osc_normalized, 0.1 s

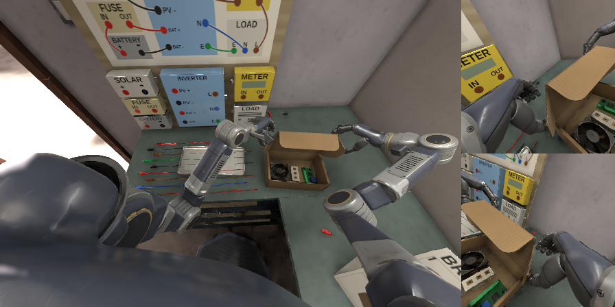R 610 -242 179, 2 46 -89, 73 60 33, 56, tips 15 11 124, 21 82 125, 4 82 125, -12 83 122, -27 85 109. L 545 27 180, 26 -38 -89, -94 12 -33, 56, tips 15 -11 124, 21 -82 125, 4 -82 125, -12 -83 122, -27 -84 109. Base. Head 20 55. Camera 102 25 664, 53 20 -83, 35 -94 0

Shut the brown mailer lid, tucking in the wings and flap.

[-0.039, 0.033, -0.006, 0.005, -0.017, 0.002, -0.18, 0.000, 0.000, 0.000, 0.000, 0.000, 0.000, 0.000, 0.000, 0.000, 0.000, 0.000, 0.000, 0.000, 0.000, 0.000, -0.031, -0.065, -0.009, 0.005, -0.010, -0.002, -0.16, 0.000, 0.000, 0.000, 0.000, 0.000, 0.000, 0.000, 0.000, 0.000, 0.000, 0.000, 0.000, 0.000, 0.000, 0.000, 0.000, 0.000, 0.000, 0.000, 0.000]
